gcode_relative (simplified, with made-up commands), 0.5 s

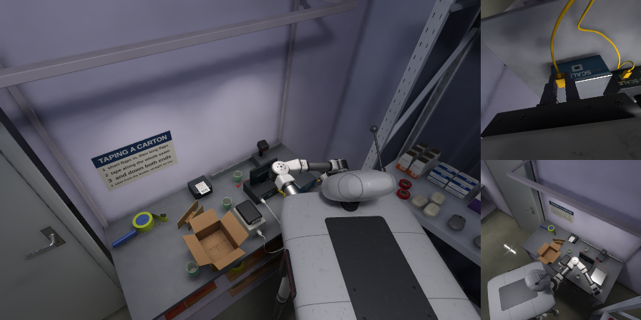R 711 -155 104, 33 23 -92, -56 83 1, 16. Base. Camera -315 357 1253, 74 -1 -68, -3 -100 -1

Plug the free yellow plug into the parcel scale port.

G91 G1 X-2.8 Y-24.2 Z-30.4 A0.5 B-0.6 C0.5 S0.0
